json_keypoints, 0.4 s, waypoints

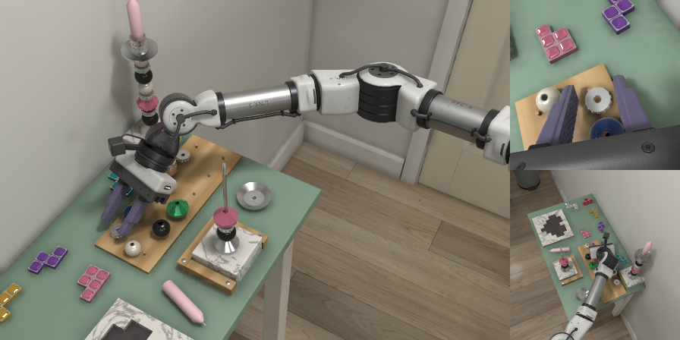R 944 233 40, 25 70 -67, 94 -34 0, 37. Camera 447 782 977, 26 -61 -75, -92 -40 1
{"arm": {"points": [914.0, 149.3, 120.4, 917.1, 242.6, 39.9, 970.6, 223.4, 39.8]}}

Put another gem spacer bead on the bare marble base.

{"arm": {"points": [913.8, 149.2, 105.4, 917.1, 242.4, 24.8, 970.7, 223.2, 24.8]}}
